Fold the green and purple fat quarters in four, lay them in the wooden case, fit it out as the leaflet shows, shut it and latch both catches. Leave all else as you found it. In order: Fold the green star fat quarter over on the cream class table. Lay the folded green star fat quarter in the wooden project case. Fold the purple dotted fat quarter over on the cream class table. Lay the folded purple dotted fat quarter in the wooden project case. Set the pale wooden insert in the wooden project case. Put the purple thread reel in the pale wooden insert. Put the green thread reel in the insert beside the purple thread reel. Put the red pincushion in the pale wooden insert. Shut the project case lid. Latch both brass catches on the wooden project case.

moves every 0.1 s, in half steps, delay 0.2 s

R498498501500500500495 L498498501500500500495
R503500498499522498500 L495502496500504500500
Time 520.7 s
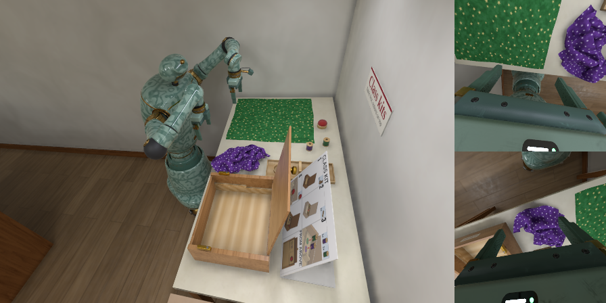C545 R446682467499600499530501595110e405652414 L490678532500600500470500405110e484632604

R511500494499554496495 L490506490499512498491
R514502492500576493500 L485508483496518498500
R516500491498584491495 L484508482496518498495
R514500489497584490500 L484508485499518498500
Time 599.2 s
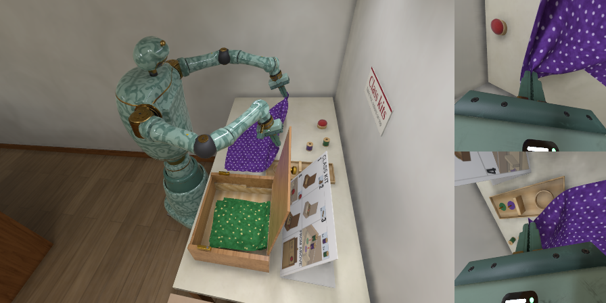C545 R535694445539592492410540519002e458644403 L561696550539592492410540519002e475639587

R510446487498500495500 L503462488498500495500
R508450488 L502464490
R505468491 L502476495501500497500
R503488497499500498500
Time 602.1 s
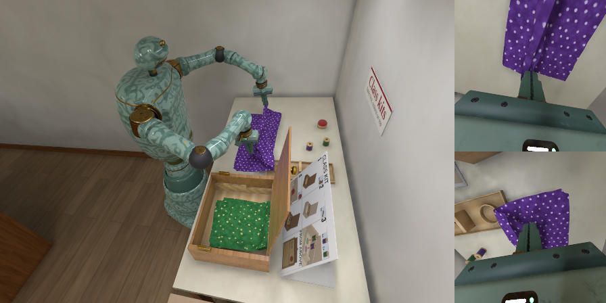C545 R497717456510599498403511521002e452656396 L528717561510599498403511521002e466643604

R436548513502500510500 L440548513503500512500
R434550514502500510500 L438550512503500512500
R439546511502500510500 L444546512502500510500
R462528508 L462528508501500506500
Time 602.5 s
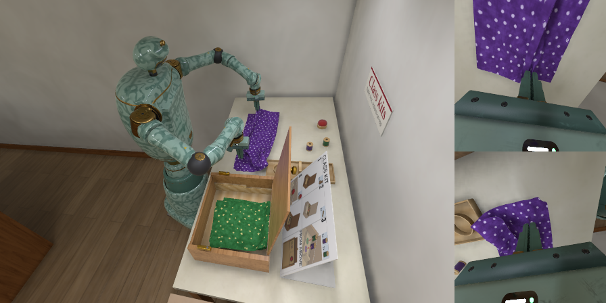C545 R483727459503600499402503521002e449663395 L515727563503600500402503521002e463647609

R486508502502500504500 L486508504
hold
hold
hold
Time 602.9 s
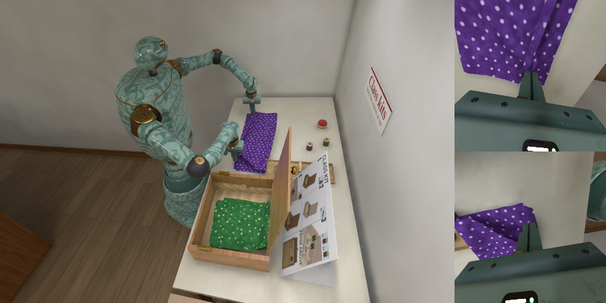C545 R478731460500600500402500521002e447665395 L510731564500600500402500521002e461648610

R502504499500500500510 L495502502500500500510
R502510499500500500526 L490506502500500500525
R502510499 L490508502
R500500500500500500507 L494498501500500500507
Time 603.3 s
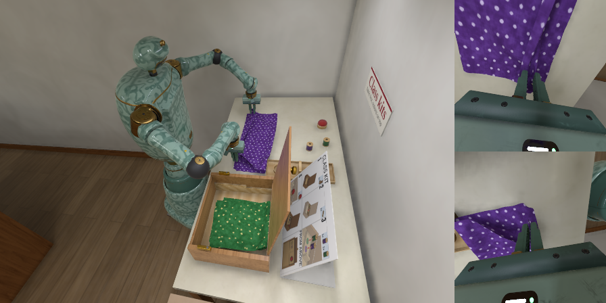C545 R479732460500600500402500521028e447666395 L509732565500600500402500521027e461649611

R501468502500498500500 L495466498500498500500
R504438505500494500507 L494436492500494500507e499462507
R512432512500484500500 L487434475500486500500
R520446520500474500507 L480448459501474502508
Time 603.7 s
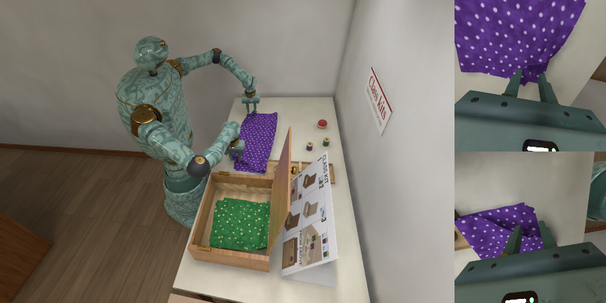C545 R479726460500600500402500519042e448663395 L508726564501600500402501519041e460645612

R530462528500462500500 L472464440501462502500
R537472534500452500508 L468472427498452501508
R541482539500446500500 L461482417498448501500
R545486542499442498508 L458486409501442502508
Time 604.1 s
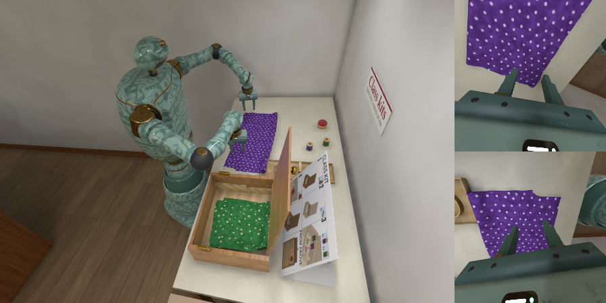C545 R485718465500600500400500493057e454656400 L503717552501600500400501493057e463639609

R545488543501442497500 L456490406501440502500
R547488543502440499508 L456490406500440500507
R547488543500440500500 L454490406498440501500
R548488544501440497507 L456488406498438501508
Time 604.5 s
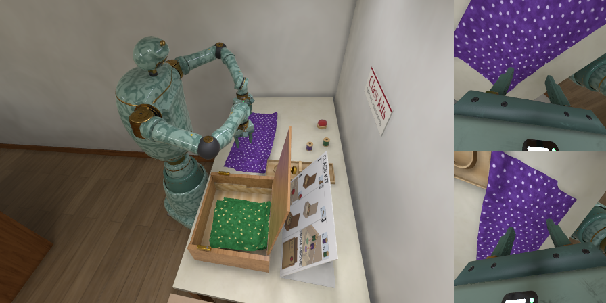C545 R494715473500600500409500457073e460652408 L495715535500600500409500457072e469636600

R545488543501440497500 L455490408498440501500e526470414
R545488542501440497508 L456490406498440501508
R547488543501440497500 L457490407500440500500
R544490540500444500500 L459490413500444500500
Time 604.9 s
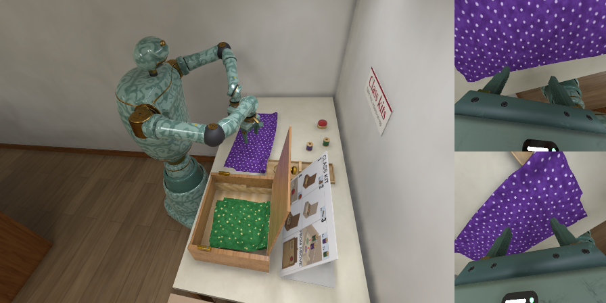C545 R505713483500600500441500419088e466647424 L485713513500600500441500419088e476629578

R527492525500466500500 L472494447498466501500
L488496479498486501500
R501500502501498497500
hold
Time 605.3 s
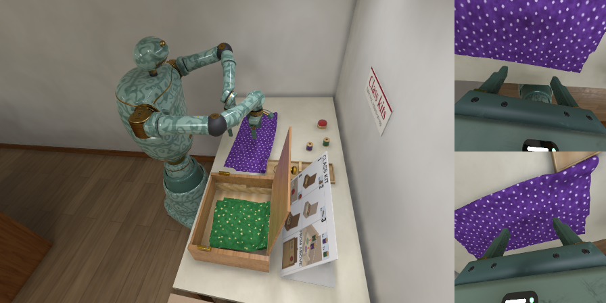C545 R511711489499600500465499406088e467645433 L480712501500600500465500406088e477625566

hold
R497498499
hold
B501500501
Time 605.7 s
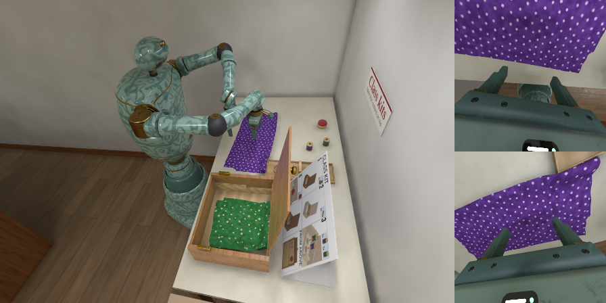C545 R511712489500600500465500406088e467645432 L480712501500600500465500406088e477625566

B504500505
B509499510
B514499516
B517498520
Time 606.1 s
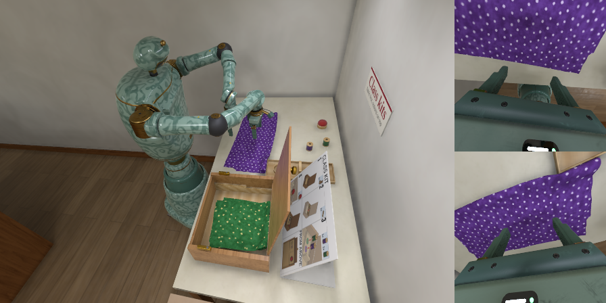C545 R513711490500600500466500406088e470645433 L481711502500600500466500406088e478625567

B520498522
B521498524
B520498523
B519498522
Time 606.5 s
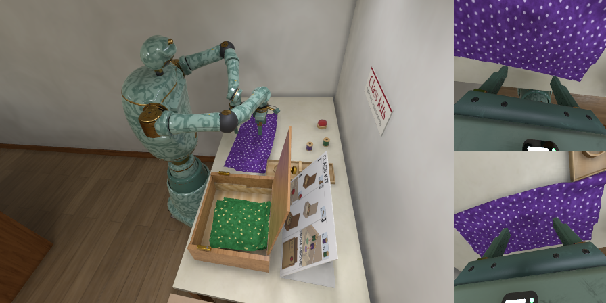C545 R522711497500600500472500404088e482645438 L489712507500600500472500404088e482625572

B517498519
B514498515
B509499510
hold
